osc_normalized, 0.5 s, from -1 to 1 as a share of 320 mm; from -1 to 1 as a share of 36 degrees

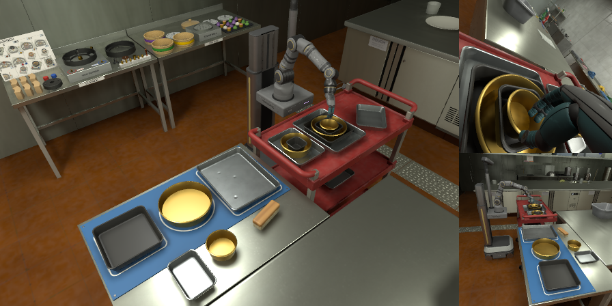R 545 -121 955, 3 -3 -100, 70 -72 5, 24, tips 13 21 104, 18 57 105, 3 57 105. Base. Camera 1447 -1390 1990, -63 42 -66, 59 81 -5

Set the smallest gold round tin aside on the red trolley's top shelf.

[0.007, -0.012, -0.076, 0.000, 0.000, 0.000, 0.41, 0.000, 0.000, 0.000, 0.000, 0.000, 0.000, 0.000, 0.000, 0.000, 0.000, 0.000, 0.000]
